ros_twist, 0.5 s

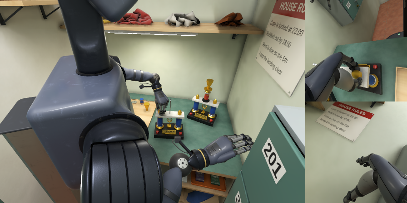R 468 -83 1139, 84 -2 -54, 54 -2 84, 96, tips 15 -12 123, 21 106 124, 4 106 125, -13 107 122, -28 104 102. L 360 429 968, 0 0 -100, -19 98 0, 18, tips 15 -31 124, 23 -63 124, 6 -64 125, -10 -43 56, -22 -42 51. Base. Camera 78 -360 1602, 24 80 -55, 96 -29 -1

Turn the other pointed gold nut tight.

right_twist: {linear: {x: 0.000, y: 0.000, z: 0.000}, angular: {x: 0.00, y: 0.00, z: 0.00}}
right_gripper: {position: 0.096}
right_thumb: {thumb_x: 0.000, thumb_y: 0.000, thumb_z: 0.000}
right_index: {index_x: 0.000, index_y: 0.000, index_z: 0.000}
right_middle: {middle_x: 0.000, middle_y: 0.000, middle_z: 0.000}
right_ring: {ring_x: 0.000, ring_y: 0.000, ring_z: 0.000}
right_little: {little_x: 0.000, little_y: 0.000, little_z: 0.000}
left_twist: {linear: {x: 0.001, y: -0.002, z: -0.001}, angular: {x: 0.00, y: 0.00, z: 1.02}}
left_gripper: {position: 0.021}
left_thumb: {thumb_x: 0.003, thumb_y: 0.038, thumb_z: 0.010}
left_index: {index_x: 0.002, index_y: -0.013, index_z: 0.003}
left_middle: {middle_x: 0.000, middle_y: -0.016, middle_z: 0.005}
left_ring: {ring_x: 0.000, ring_y: 0.000, ring_z: 0.000}
left_little: {little_x: 0.000, little_y: 0.000, little_z: 0.000}
cmd_vel: {linear: {x: 0.000, y: 0.000}, angular: {z: 0.000}}
